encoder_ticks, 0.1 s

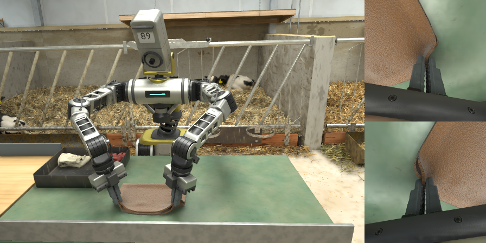R joints 89 14 -103 53 -71 74 -10, 567 -76 857, -6 21 -98, -70 68 19, 5. L joints 94 18 -115 53 -60 72 -15, 568 127 857, -8 -18 -98, 68 71 -19, 5. Torso joints 374. Base. Camera 1371 238 1406, -95 -9 -31, -9 100 -3
3057,2212,874,2647,1245,2890,1930,5,3117,2249,738,2652,1365,2869,1873,5,374,0,0,2048

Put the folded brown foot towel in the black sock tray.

3135,2288,848,2840,1237,2872,2040,0,3211,2326,713,2856,1344,2835,1982,0,374,0,0,2048
